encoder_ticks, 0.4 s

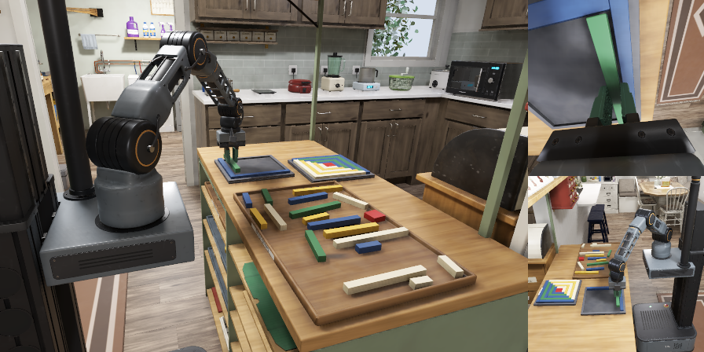R joints -51 46 82 -1 51 -38, 417 413 52, 0 -1 -100, -100 2 0, 17. Torso joints 512. Base. Camera 103 -757 435, 33 88 -35, 94 -35 2
1473,2575,2985,2034,2629,1619,17,512,0,0,2048

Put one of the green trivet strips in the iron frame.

1473,2584,3004,2034,2602,1619,32,512,0,0,2048
